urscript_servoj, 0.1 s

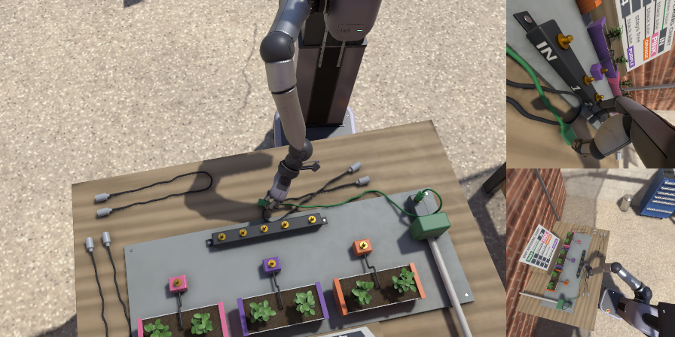R joints 110 20 19 84 64 44 -91, 588 -261 882, -9 -40 -91, 97 -23 0, 36, tips 12 15 104, 20 63 105, 5 63 105, -8 34 55. Torso joints 832. Base. Camera 1167 -324 2263, -44 1 -90, 2 100 0
servoj([1.9241, 0.3523, 0.3392, 1.4617, 1.1233, 0.7593, -1.5865])
rq_move(141)
set_thumb([0.012, 0.015, 0.104])
set_index([0.020, 0.063, 0.105])
set_middle([0.005, 0.063, 0.105])
set_ring([-0.008, 0.034, 0.055])
set_torso([0.832])
set_base([0.000, 0.000, 0.0000])

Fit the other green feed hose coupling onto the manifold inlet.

servoj([1.9145, 0.3480, 0.3361, 1.4521, 1.1177, 0.7596, -1.5852])
rq_move(140)
set_base([0.000, 0.000, 0.0001])
